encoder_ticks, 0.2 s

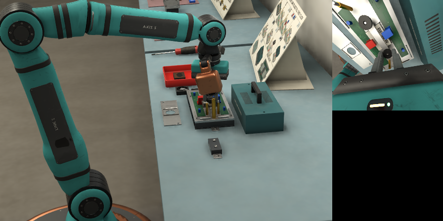R joints 10 -16 119 0 77 119, 481 -73 69, 0 0 -100, 78 -63 0, 24. Base. Camera -269 -1447 782, 36 83 -43, 91 -42 -5
2160,1867,3403,2048,2920,3403,24,0,0,2048

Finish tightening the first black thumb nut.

2158,1867,3403,2048,2921,3504,0,0,0,2048
